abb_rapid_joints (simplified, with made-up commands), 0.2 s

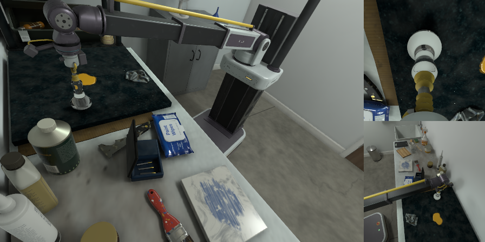R joints 9 97 245 267 0 -97 -9, 1022 -160 1006, 0 0 -100, 0 -100 0, 0. Torso joints 584. Camera 1204 425 1389, -61 -41 -68, -68 70 19
MoveAbsJ [9.3,96.7,244.7,266.9,0.0,-96.7,-9.3], v10, fine, tool0;
g_MoveTo 0.0;
Set_torso [583.7];

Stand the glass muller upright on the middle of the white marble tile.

MoveAbsJ [8.9,98.4,244.8,266.8,0.0,-98.4,-8.9], v150, fine, tool0;
